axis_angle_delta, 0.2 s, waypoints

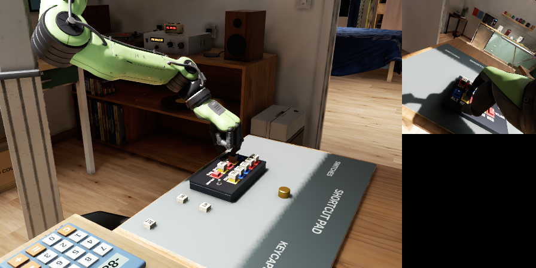R 338 -447 65, 14 4 -99, 53 -85 4, 12, tips 14 26 125, 16 63 123, 6 44 74, -10 40 66. Base. Camera -92 -1170 445, 41 83 -37, 90 -44 0

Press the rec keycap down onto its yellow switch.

position: -0.5 -0.1 -1.3; rotation: 0.41 0.83 -0.39 1.2; gripper: 1.5; thumb: 0.0 0.1 0.0; index: -0.2 0.6 0.3; middle: 0.0 0.0 0.0; ring: 0.0 0.0 0.0
base: 0.0 0.0 0.0
